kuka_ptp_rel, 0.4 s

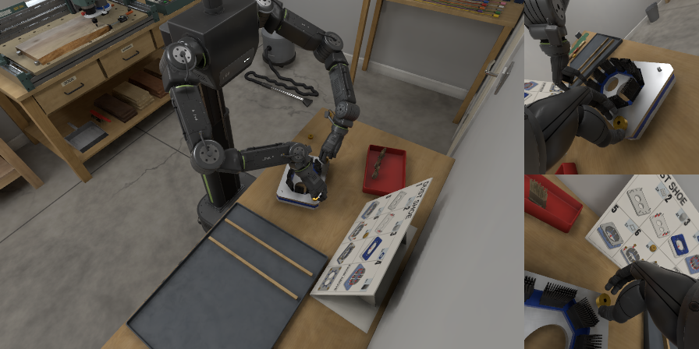R joints 50 33 -80 90 20 -64 75, 552 -121 917, 0 0 -100, 100 -7 0, 27, tips 12 18 104, 19 57 105, 5 58 105, -8 35 47, -18 35 43. L joints 58 31 -86 77 98 -48 -59, 493 61 916, 0 1 -100, 2 100 1, 25, tips 14 -20 104, 20 -59 106, 5 -58 105, -8 -36 47, -18 -35 43. Torso joints 884. Base. Camera 831 -752 1873, -40 48 -78, 80 59 -5

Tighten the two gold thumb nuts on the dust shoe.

R: PTP_REL {A1 12.74, A2 4.40, A3 -14.93, A4 -5.79, A5 38.40, A6 27.46, A7 -53.24}
R: GRIP(28.2)
R: SET_thumb({thumb_x 0.9, thumb_y 1.6, thumb_z 0.0})
R: SET_index({index_x -0.1, index_y 1.3, index_z 0.0})
R: SET_middle({middle_x 1.0, middle_y 0.9, middle_z 0.0})
R: SET_ring({ring_x 0.1, ring_y -1.4, ring_z 5.2})
R: SET_little({little_x 0.9, little_y -1.6, little_z 4.0})
L: PTP_REL {A1 -8.41, A2 3.26, A3 6.04, A4 15.29, A5 -51.06, A6 -1.91, A7 71.00}
L: GRIP(27.6)
L: SET_thumb({thumb_x -1.1, thumb_y 0.3, thumb_z 0.0})
L: SET_middle({middle_x 0.0, middle_y -1.4, middle_z -0.1})
L: SET_ring({ring_x 0.1, ring_y 2.2, ring_z 5.3})
L: SET_little({little_x -0.5, little_y 0.2, little_z 3.2})
